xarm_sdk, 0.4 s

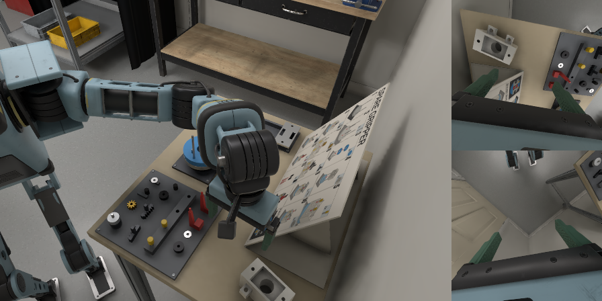R 429 -55 1186, 0 0 -100, 0 100 0, 110. L 535 489 1000, -1 -1 -100, -89 -45 1, 110. Base. Camera 784 300 1554, -58 35 -74, 50 87 3
right.set_servo_cartesian([429.1, -54.5, 1185.5, 180.0, 0.0, 179.9])
right.set_gripper_position(850)
left.set_servo_cartesian([535.4, 489.3, 999.7, 179.2, 0.0, -63.1])
left.set_gripper_position(850)
base.move(0.0, 0.0, 0.0)

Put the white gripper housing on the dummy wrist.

right.set_servo_cartesian([428.6, -54.5, 1186.1, 179.9, 0.0, 179.9])
left.set_servo_cartesian([620.7, 501.9, 971.6, 179.8, -0.1, -74.7])
base.move(-0.1, 0.1, 0.0)
